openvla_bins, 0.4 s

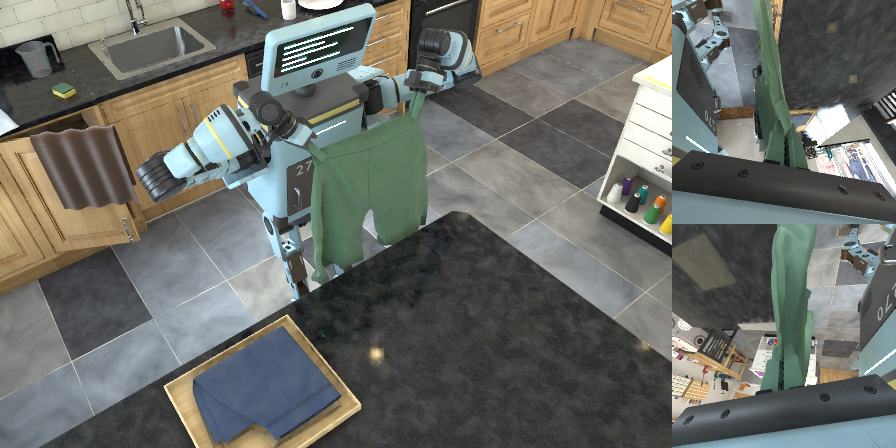R -42 -183 1480, 62 49 61, -55 -29 79, 3. L 226 -322 1611, -27 95 17, 53 30 -80, 3. Base. Camera 2229, -4 -72 -69

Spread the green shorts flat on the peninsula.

145 160 128 142 122 135 8 145 160 128 141 121 134 1 128 128 128
